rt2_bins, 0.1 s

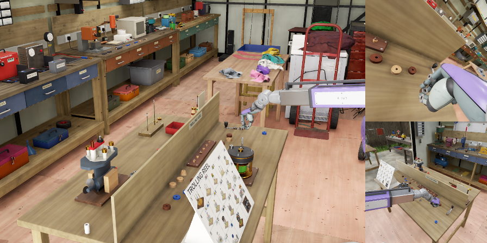R 725 -240 70, -1 0 -100, 87 -49 0, 8, tips 15 35 121, 24 58 122, 6 59 122, -8 28 64, -17 31 57. Base. Camera 333 1837 907, 33 -87 -36, -94 -35 0

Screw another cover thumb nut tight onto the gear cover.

0 127 143 130 128 128 142 255 128 128 128 128 128 128 128 128 128 128 128 128 128 128 128 128 128 128
